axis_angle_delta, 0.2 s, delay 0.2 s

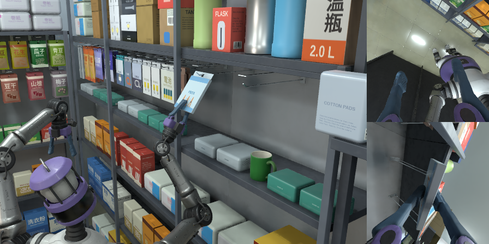R 491 -294 1739, 41 -41 82, -58 58 58, 12. L 410 259 1508, 0 0 -100, 0 -100 0, 100. Camera -915 -602 2073, 94 21 -27, 22 -98 0

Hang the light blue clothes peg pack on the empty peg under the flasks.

right position: -2.1 2.0 1.0; rotation: -0.13 -0.14 0.98 0.4; gripper: 0.0
left position: 0.0 0.0 0.0
